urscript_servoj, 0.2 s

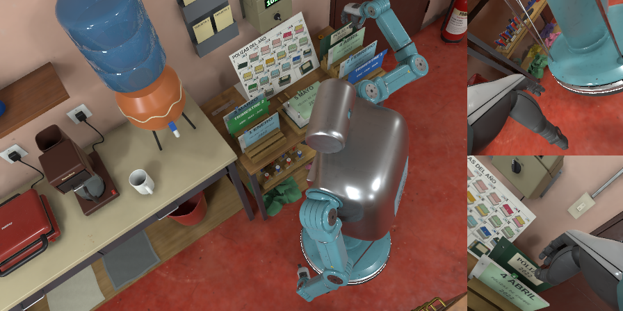R joints 136 129 -91 101 71 -72 0, 267 -714 1006, 16 -10 -98, 83 -53 19, 21, tips 14 30 124, 21 67 128, 4 64 127. L joints -16 14 8 51 83 -39 -128, 104 322 407, -8 12 -99, -57 81 14, 96, tips 15 12 123, 21 -106 124, 4 -106 125. Torso joints 243. Base. Camera -28 645 2327, 33 -37 -87, -90 -41 -17
servoj([2.3780, 2.2433, -1.5826, 1.7547, 1.2461, -1.2647, -0.0039]) # right
rq_move(199) # right
set_thumb([0.014, 0.030, 0.124]) # right
set_index([0.021, 0.067, 0.128]) # right
set_middle([0.004, 0.064, 0.127]) # right
servoj([-0.2802, 0.2422, 0.1479, 0.8889, 1.4529, -0.6873, -2.2422]) # left
rq_move(0) # left
set_thumb([0.015, 0.012, 0.123]) # left
set_index([0.021, -0.106, 0.124]) # left
set_middle([0.004, -0.106, 0.125]) # left
set_torso([0.243])
set_base([0.000, 0.000, 0.0000])

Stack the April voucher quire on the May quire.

servoj([2.3976, 2.3103, -1.6333, 1.7954, 1.2286, -1.1824, -0.0192]) # right
rq_move(231) # right
set_thumb([0.015, 0.034, 0.125]) # right
set_index([0.021, 0.057, 0.126]) # right
set_middle([0.004, 0.058, 0.126]) # right
set_base([0.000, 0.000, -0.0003])
